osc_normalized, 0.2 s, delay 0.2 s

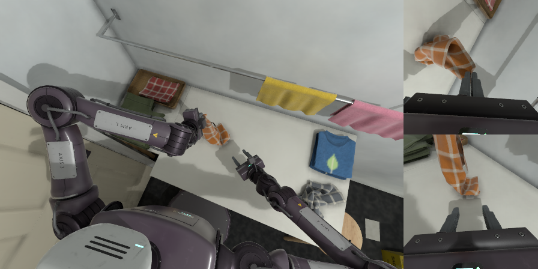R 414 -188 127, 58 51 -63, 71 -70 9, 49. L 507 10 297, 69 -4 -72, 70 29 65, 2. Base. Camera 215 -129 988, 29 16 -94, 23 -97 -9

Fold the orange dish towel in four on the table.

[-0.042, 0.032, -0.058, 0.101, -0.021, -0.025, 0.11, 0.025, -0.032, 0.181, 0.085, -0.083, -0.161, 1.00, 0.000, 0.000, 0.000]
